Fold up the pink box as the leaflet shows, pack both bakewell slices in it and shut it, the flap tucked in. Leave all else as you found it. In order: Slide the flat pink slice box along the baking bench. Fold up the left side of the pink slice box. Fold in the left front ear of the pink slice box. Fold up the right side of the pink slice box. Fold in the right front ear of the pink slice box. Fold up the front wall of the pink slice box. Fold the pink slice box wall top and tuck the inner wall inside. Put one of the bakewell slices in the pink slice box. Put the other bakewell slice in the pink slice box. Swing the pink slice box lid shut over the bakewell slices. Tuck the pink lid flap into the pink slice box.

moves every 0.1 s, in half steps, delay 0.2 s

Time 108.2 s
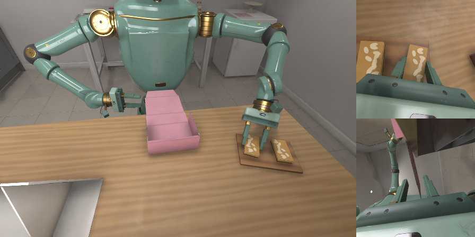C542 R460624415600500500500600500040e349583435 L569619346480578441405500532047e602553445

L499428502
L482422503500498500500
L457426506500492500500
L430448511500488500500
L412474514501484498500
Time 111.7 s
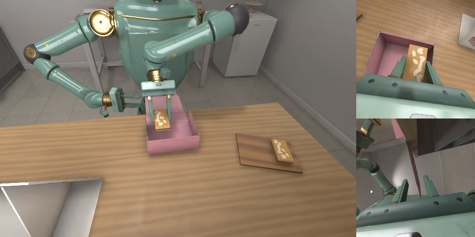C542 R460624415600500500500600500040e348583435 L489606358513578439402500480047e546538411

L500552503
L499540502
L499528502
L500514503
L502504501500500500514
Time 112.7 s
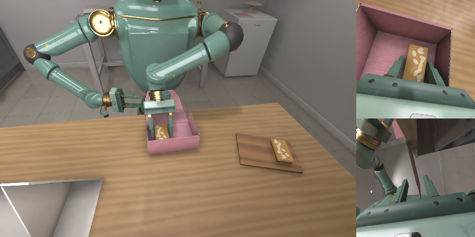C542 R460624415600500500500600500040e348583435 L489621358512578438402500480057e545547409

L502416504
L515402504500502500500
L532410502
L562440496500506500500
L587472490500508500500e586480530
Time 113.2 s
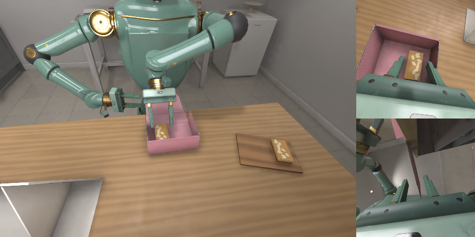C542 R460624415600500500500600500040e348583435 L490605358512578438402500481057e550535412

L602492487500508500500e595496535
L604496489500510500500e596504541
L603498490500510500500e593508547
L604496489500510500500e585508550
L604496489500508500500
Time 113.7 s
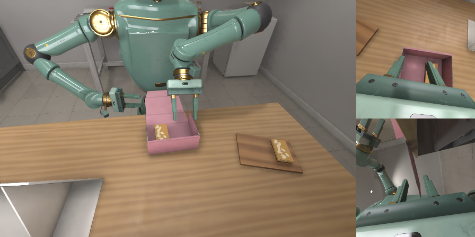C542 R460624415600500500500600500040e349583435 L514599356507577437401500489057e575534422

L601498489500508500503
L602496487500508500500
L604496489500510500500
L604496489500510500500e550510556
L602496487500510500500
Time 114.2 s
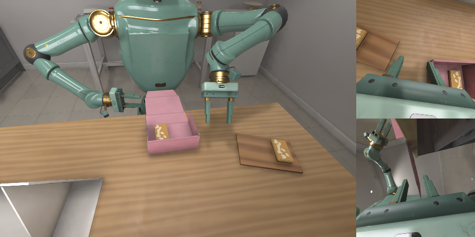C542 R460624415600500500500600500040e348583435 L542598352502578437400500497060e593538437

L601496489500508500500
L601496489500508500500
L604496489500508500500
L604496489500510500500
L602496487500510500500
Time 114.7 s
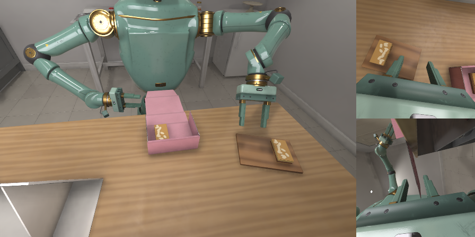C542 R460624415600500500500600500040e348583435 L570598349496578437400500506060e603542449

L597502488498510499500
L573530492
L548554495498504499500
L522546498
L508522499e498502496
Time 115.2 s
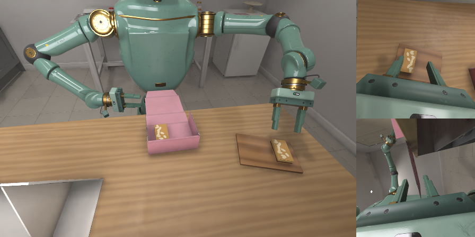C542 R460624415600500500500600500040e348583435 L592600347492578438401500513060e605547452

L502504501e498496499
hold
L502500501
hold
L500504500
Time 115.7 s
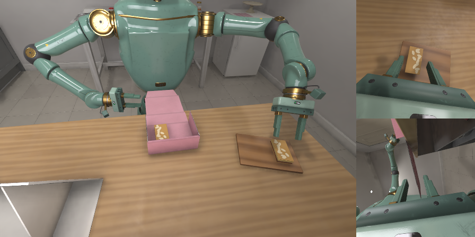C542 R460624415600500500500600500040e349583435 L595606346491578438401500514060e605549452

L500524490
L502546478
L499548479
L497536488
L498526493
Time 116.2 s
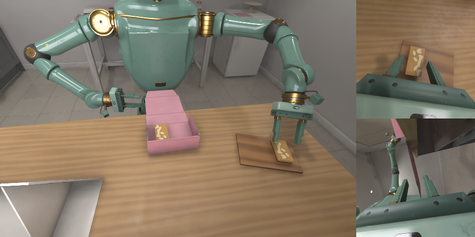C542 R460624415600500500500600500040e349583435 L596613343491578438401500514060e603553447

L501524496500498500500
L500516497
hold
hold
hold
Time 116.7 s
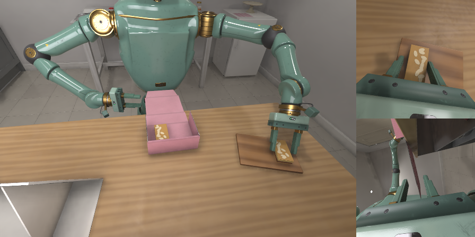C542 R460624415600500500500600500040e349583435 L595620342492578438401500513060e602556445

L500498500500500500482
hold
hold
hold
L499488502
L499470502
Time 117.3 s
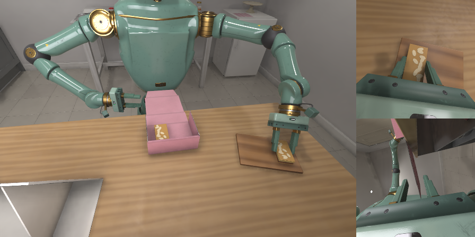C542 R460624415600500500500600500040e349583435 L595619342492578438401500513047e602556445

L500446503
L499422502
L479416507500498500500
L446430513500496500500e501454511
L417454521500492500500e498456509
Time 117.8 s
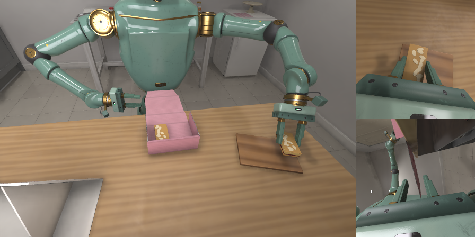C542 R460624415600500500500600500040e349583435 L595607342492578438401500513047e603551447

L399478524500490500500e493468497
L393494525502488501500e487474487
L392500526502488501500e480476477
L392498526500488500500
L391496528500490500500
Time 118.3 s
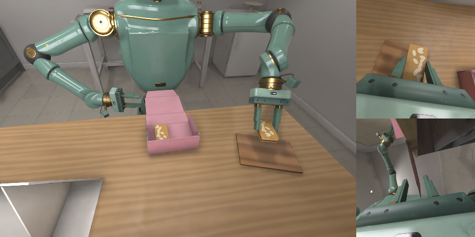C542 R460624415600500500500600500040e348583435 L568599348498578437400500503047e601540446

L391498528502490501500
L393498525500488500500
L393500525500488500500e440472444
L392498526500488500500e433472443
L393498527503488500500
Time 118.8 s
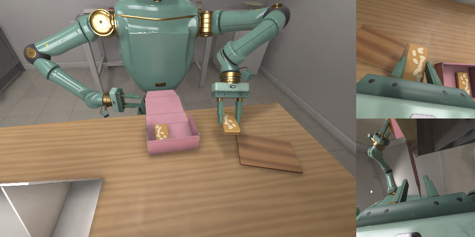C542 R460624415600500500500600500040e349583435 L540598354505577437400500493047e590535434

L393498527501490498500
L395496526500490500500
L399498524500490500500
L421498519500492500500
L456500511
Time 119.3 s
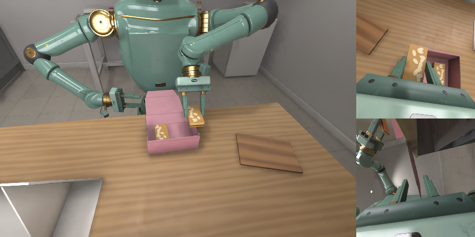C542 R460624415600500500500600500040e348583435 L511598361511578438402500483047e568530420

L485498506
hold
L500498500
hold
L500500500500498500500
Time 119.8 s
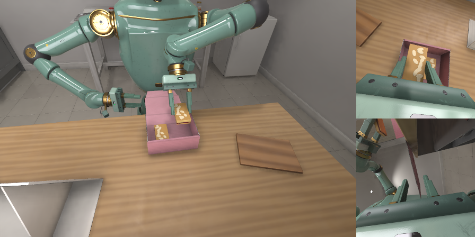C542 R460624415600500500500600500040e349583435 L505598362512578438402500481047e563530418

hold
hold
L501528498
L501560496
L501570496e490536484
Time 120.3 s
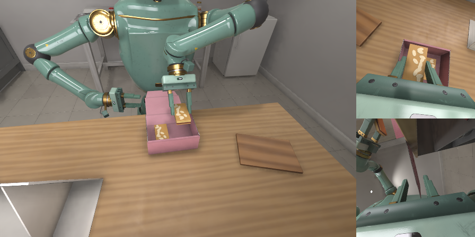C542 R460624415600500500500600500040e348583435 L505600362513578439402500480047e563531417

L501564498
L500556503
L500552503
L500542500
L500528500
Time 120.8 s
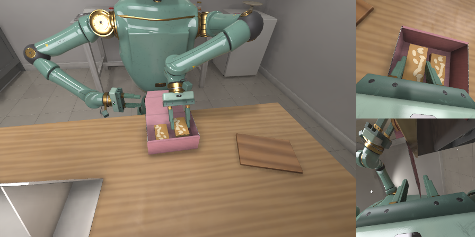C542 R460624415600500500500600500040e348583435 L506617361513578438402500480047e560541414

L500514503
L500504503500500500515
L500500503500500500510
hold
L500498500
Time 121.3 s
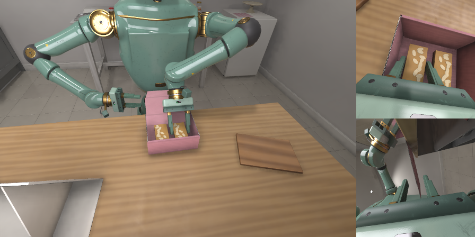C542 R460624415600500500500600500040e348583435 L506621361513578438402500480057e560544413

L500490500
L499452502
L500412503500502500500
L498402496500510500500
L497416485500522500500
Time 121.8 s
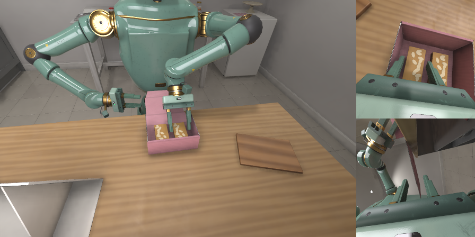C542 R460624415600500500500600500040e348583435 L505615361512578438402500480057e560541414

L496446473499530502500e534476522
L495470465499536502497
L496488463499538502500
L496494463499540502500
L496494463497540503500
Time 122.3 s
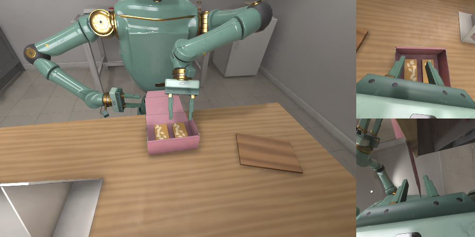C542 R460624415600500500500600500040e349583435 L504599354495577437400500508054e569533419

L495494465497538503500
L495496465499538502500
L495496465499540502500
L496496466497540503500
L496494466496540502497
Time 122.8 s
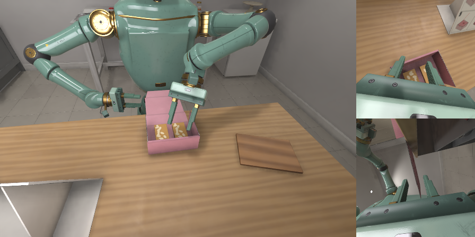C542 R460624415600500500500600500040e348583435 L503598344472577442410499543054e574539420

L495494468496540502497
L495496468499538502500
L495494468499538502500
L498494468497540500500
L498496468497540500500
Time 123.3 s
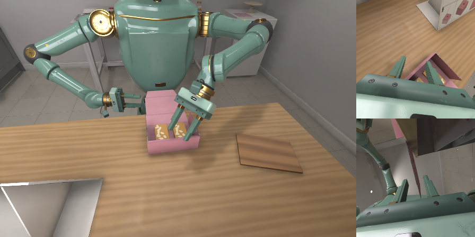C542 R460624415600500500500600500040e348583435 L502597335453576455430499571051e572547418

L498498468497540500500
L497502469497540500500
L497510472496538502500
L498530480496532502500
L499550489497524500500
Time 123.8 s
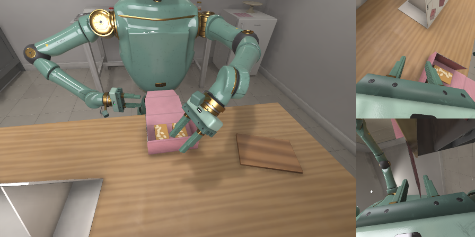C542 R460624415600500500500600500040e348583435 L502598327439575474460499591051e557555411

L500562497
L499560504498504499500
L501540506
L500518503
hold
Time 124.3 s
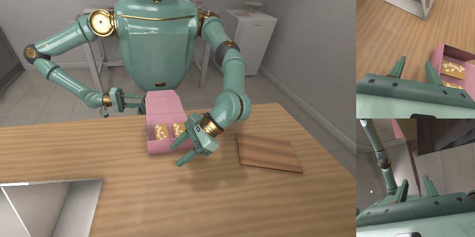C542 R460624415600500500500600500040e348583435 L501612327436574480471500596051e546563409

L502500501
hold
hold
R523498506 L499498504
R547498509500502500500 L498498509
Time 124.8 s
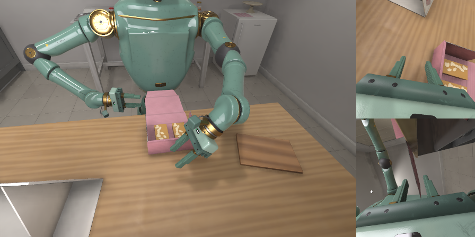C542 R460624415600500500500600500040e348583435 L501612327436574480470500596051e547564409

R558498511 L498498512
R554498510500502500500 L498498512
R533500506 L499498507
L499500504
hold
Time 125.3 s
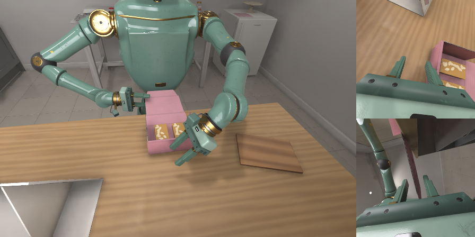C542 R472624417600500499500600500040e354592433 L501612329436574480470500595051e552563410

hold
R502498501500500500460
hold
hold
R499500502
R499498502504500501500
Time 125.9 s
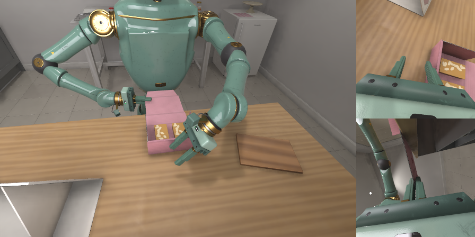C542 R472623417600500499500600500002e354592433 L501612329436574480470500595051e552563410

R498482499517500504500
R500464497531500507500
R501456493535500508500
R502454491536500506500
R503452490538500507500
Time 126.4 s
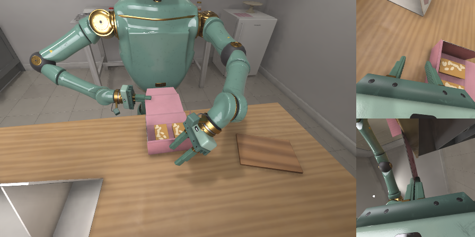C542 R472619417600503499497599514001e352587430 L501612329436574480470500595051e552563410

R504450485538500507500
R504452483536500506500
R505454481536500506500
R506454477536500506500
R506454474536500506500
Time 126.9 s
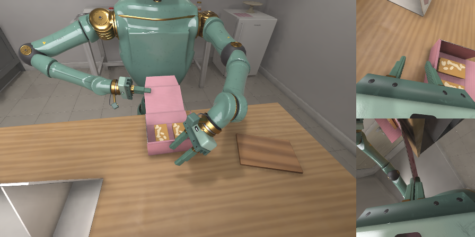C542 R473608414600509501491590543001e351578426 L501612329436574480470500595051e552563410

R507456472536500506500
R508458471536500506500
R509460466536500506500e518440465
R508460461535500505500e522438466
R510460459535500505500
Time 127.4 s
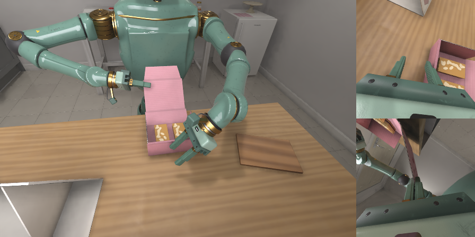C542 R474596406598516505485566574001e354560416 L501612329436574480470500596051e552563410

R510464459535500505500
R511468458536500503500
R511470455536500503500
R512474453536500506500
R510478452536500506500e532468477
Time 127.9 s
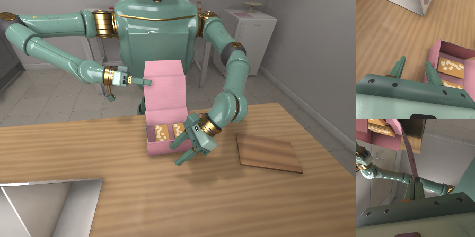C542 R477587395597520511482536591001e361545408 L501612329436574480470500596051e552563410

R510480452535500505500e532482477
R509482451535500505500e532488477
R510486449536500506500e532492477
R512492450536502506500e532496477
R512496450535502505500e533506475
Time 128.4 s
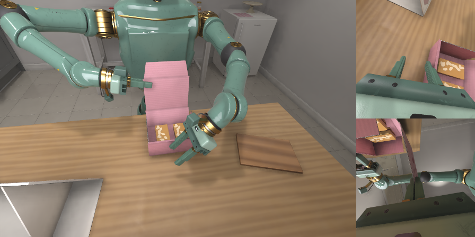C542 R479583383596521518480506598001e368539403 L501612329436574480470500596051e552564410

R510498449535502505500e533510475
R510502449536500506500e536512475
R510506452535500508500e536518475
R509508453535502508500e534524476
R508510458533502506500e532526479
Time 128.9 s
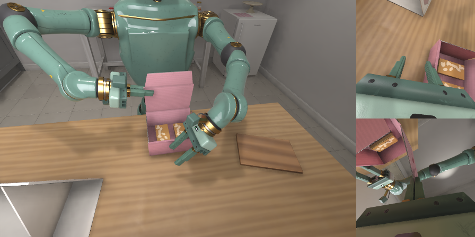C542 R482582370595520526481471594001e378540396 L501612329436574480470500596051e552564410

R504506473522502502500
R502504491510502500500 L506496502
R502508494514502501500 L534478502500498500500
R503516490525502504500 L567458503500496500500
R503520487533502506500e516526490 L577444503499496502500
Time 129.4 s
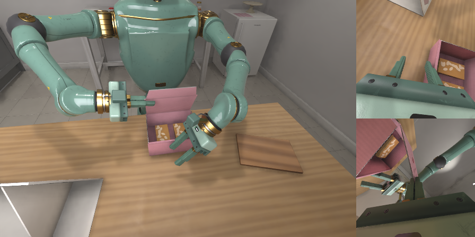C542 R483585361594518530483448584001e386545391 L502612329436574480470500595051e554563411

R503520487535502508500e520526488 L567434503499496502500
R501520486533502506500e526522487 L540420504499496502500
R503518487530500504500e527522488 L516406505500496503500
R502512494522500502500 L503402505500496503500
L497404507500498503500
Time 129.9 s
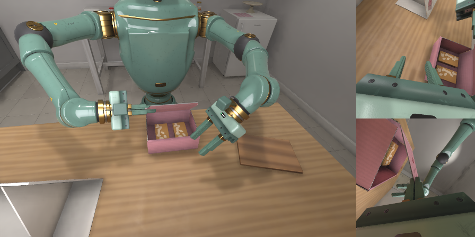C542 R484590357593514534487425565001e392551388 L517595329436573477466501594051e565553414

L485420522500498503500
L473444543497498503500
L461478558
L457502563500500503500
L468510546
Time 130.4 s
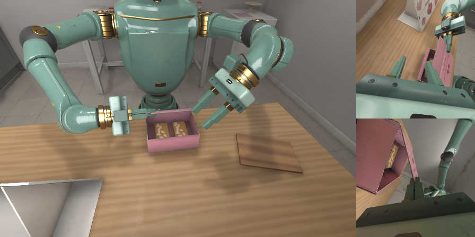C542 R484591356593513535488421560001e393552388 L515576334435572475464500593051e570545417

L486506524
hold
hold
L499498502499500502500
hold
